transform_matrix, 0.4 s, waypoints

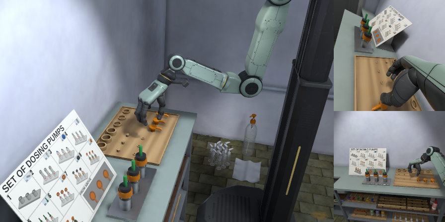R 522 184 99, 0 1 -100, 73 68 1, 55, tips 19 19 148, 31 93 150, 8 93 149, -13 48 80. Camera 267 1446 883, 13 -86 -50, -98 -17 4
matrix: -0.684 0.729 -0.004 0.522 0.729 0.684 0.013 0.184 0.012 0.006 -1.000 0.099; gripper: 0.055; thumb: 0.019 0.019 0.148; index: 0.031 0.093 0.150; middle: 0.008 0.093 0.149; ring: -0.013 0.048 0.080

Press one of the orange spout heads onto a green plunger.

matrix: -0.697 0.717 -0.001 0.524 0.717 0.697 0.000 0.138 0.000 -0.001 -1.000 0.058; thumb: 0.020 0.019 0.148; index: 0.031 0.094 0.150
